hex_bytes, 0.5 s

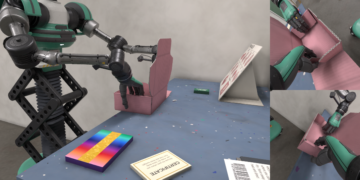R -23 274 825, 3 100 3, 44 -4 90, 49, tips 15 27 124, 21 88 125, 4 94 125, -13 105 122, -27 91 109. L 107 290 1022, 17 98 12, 34 -17 93, 13, tips 14 -42 122, 22 -58 124, 5 -83 122, -13 -89 121, -28 -74 109. Base. Camera 1089, 0 25 97, 100 -1 0

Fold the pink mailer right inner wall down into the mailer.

8018167FE8008008008B880080F7FE8017E68048007F48008008008008017FF800800800800800800800FFB800800800800800800800800800800800800800800800800800800
